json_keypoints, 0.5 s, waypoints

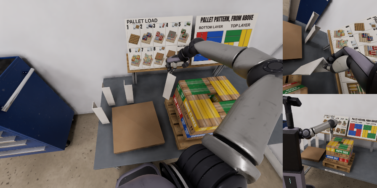R 526 -386 335, -7 -1 -100, 87 49 -6, 0, tips 12 30 104, 17 42 105, 3 42 104, -11 41 102. Base. Head -23 53. Camera 119 -32 789, 56 -23 -80, -39 -92 0
{"arm": {"points": [533.9, -384.9, 454.6, 517.2, -390.6, 335.5, 534.6, -380.9, 334.3], "thumb": [12.4, 29.6, 104.5], "index": [17.0, 41.6, 105.2], "middle": [3.2, 42.0, 104.1], "ring": [-10.7, 40.6, 102.4]}, "base": [0.0, 0.0, 0.000], "head": [-0.401, 0.921]}

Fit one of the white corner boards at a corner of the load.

{"arm": {"points": [528.1, -434.8, 463.1, 506.5, -432.1, 344.7, 526.3, -433.8, 342.7], "thumb": [13.5, 42.2, 99.8], "index": [17.0, 37.6, 104.2], "middle": [3.3, 40.9, 103.6], "ring": [-10.4, 39.2, 101.8]}, "base": [0.0, 0.1, 0.000]}
